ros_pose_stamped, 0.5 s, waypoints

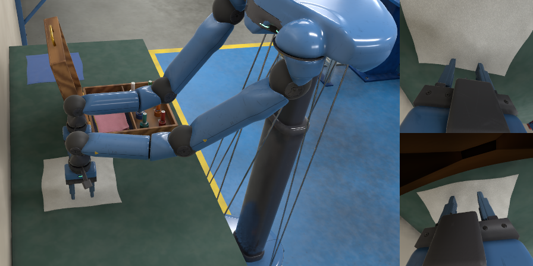R 615 -162 37, 0 -1 -100, -100 8 0, 50. L 632 27 38, 0 0 -100, -100 8 0, 50. Base. Camera 713 1041 1162, -33 -70 -64, -93 34 11
right_pose: {position: {x: 0.6155, y: -0.1624, z: 0.0367}, orientation: {x: 0.677, y: -0.736, z: 0.003, w: 0.001}}
right_gripper: {position: 0.0505}
left_pose: {position: {x: 0.6316, y: 0.0273, z: 0.0375}, orientation: {x: -0.677, y: 0.736, z: -0.001, w: 0.001}}
left_gripper: {position: 0.0500}
base: {forward: 0.0000, left: 0.0000, turn_left: 0.000}

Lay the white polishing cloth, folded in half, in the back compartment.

right_pose: {position: {x: 0.6190, y: -0.1638, z: 0.0143}, orientation: {x: 0.677, y: -0.736, z: -0.002, w: 0.000}}
left_pose: {position: {x: 0.6344, y: 0.0263, z: 0.0151}, orientation: {x: -0.677, y: 0.736, z: -0.001, w: 0.001}}
base: {forward: 0.0001, left: 0.0001, turn_left: 0.000}
